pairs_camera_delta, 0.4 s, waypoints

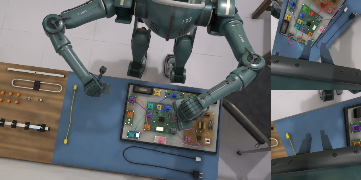R -169 -18 1326, 3 -4 100, 99 15 -2, 27. L 167 119 1089, -7 28 96, 19 95 -26, 26. Base. Camera 1420, 1 -21 -98

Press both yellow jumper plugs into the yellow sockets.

R: position x=-137 y=-4 z=+36 rotation rx=+27.4 ry=+3.5 rz=-0.8 | L: position x=+0 y=+0 z=+0 | base forward=+0 left=+0 turn_left=+0.0
